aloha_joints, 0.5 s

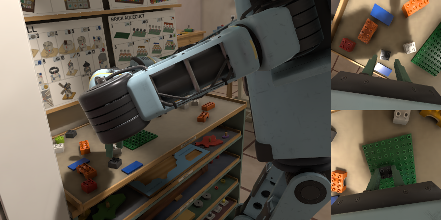R joints 69 5 -66 59 -138 85 -106, 561 -57 838, 16 -7 -98, -43 -90 0, 31. L joints 80 36 -90 102 61 -77 64, 461 147 875, 17 -2 -98, -10 -99 1, 47. Torso joints 500. Base. Camera 70 804 1305, 29 -88 -38, -95 -30 -5
[1.393, 0.622, -1.566, 1.782, 1.062, -1.339, 1.111, 0.43, 1.197, 0.085, -1.159, 1.033, -2.406, 1.489, -1.855, 0.28, 0.500, 0.000, 0.000, 0.000]

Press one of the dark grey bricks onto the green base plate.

[1.328, 0.587, -1.584, 1.691, 0.996, -1.281, 1.120, 0.43, 1.198, 0.092, -1.163, 1.052, -2.404, 1.495, -1.844, 0.00, 0.500, 0.000, 0.000, 0.000]
